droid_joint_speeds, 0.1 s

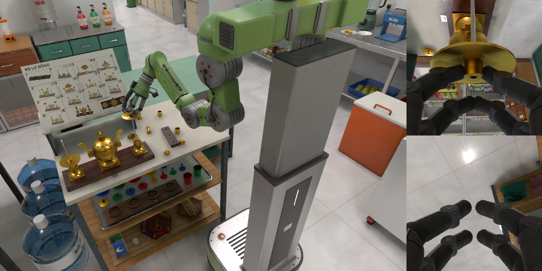R joints 44 -20 65 83 121 153 9, 388 -466 217, 22 -10 -97, 42 91 0, 3, tips 19 -10 146, 18 10 146, -18 10 147, -18 -10 147. L joints 8 -11 64 71 75 146 92, 460 425 263, -7 67 -74, -100 -5 4, 13, tips 18 13 145, 18 -16 145, -18 -4 143, -18 5 143. Torso joints 766. Base. Camera -589 660 901, 68 -40 -61, -52 -85 -3

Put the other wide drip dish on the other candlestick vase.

[0.00, 0.01, 0.00, 0.00, 0.00, 0.00, 0.00, 0.97, 0.000, 0.000, 0.000, 0.000, 0.000, 0.000, 0.000, 0.000, 0.000, 0.000, 0.000, 0.000, 0.00, 0.02, -0.11, 0.07, 0.07, -0.09, 0.11, 1.00, 0.000, 0.000, 0.000, 0.000, 0.000, 0.000, 0.000, 0.000, 0.000, 0.000, 0.000, 0.000, 0.000, 0.000, 0.000, 0.00]
